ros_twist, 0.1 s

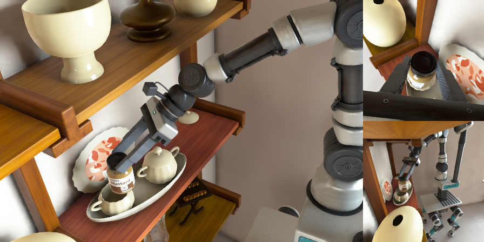R 507 311 1232, 54 54 -65, 71 -70 0, 53. Camera 13 817 1826, 42 -70 -58, -87 -48 -6

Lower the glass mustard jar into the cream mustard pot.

twist: {linear: {x: 0.030, y: 0.027, z: -0.014}, angular: {x: 0.00, y: 0.00, z: 0.00}}
gripper: {position: 0.048}
